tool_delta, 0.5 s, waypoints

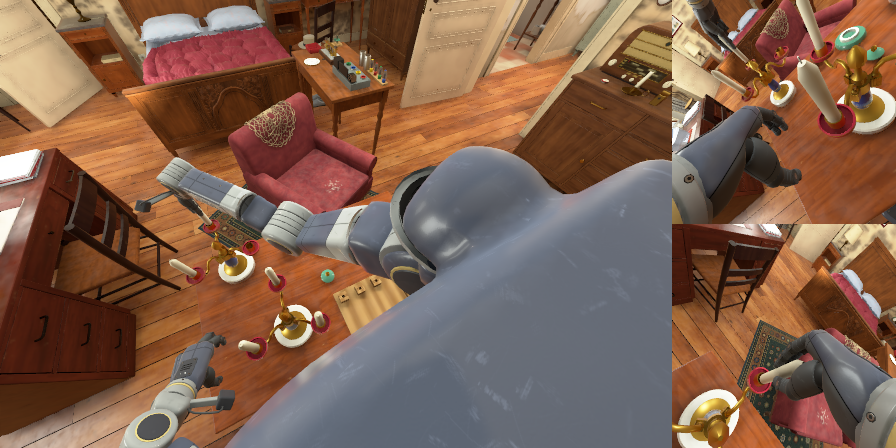R -453 594 432, 2 100 -4, -74 4 68, 12, tips 15 33 124, 24 58 126, 7 60 125, -10 43 56, -22 42 51. L -296 667 14, 0 100 0, 25 0 -97, 65, tips 15 -6 124, 24 -87 126, 6 -87 125, -10 -40 66, -22 -39 60. Base. Head -45 57. Camera 870, 0 84 54, 100 0 0

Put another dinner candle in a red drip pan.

R500500507500500500488t501515496i498493498m499492496r500500500l501500500 L500500500500500500501t500500500i500500500m500500500r500500499l500500500 B500500500
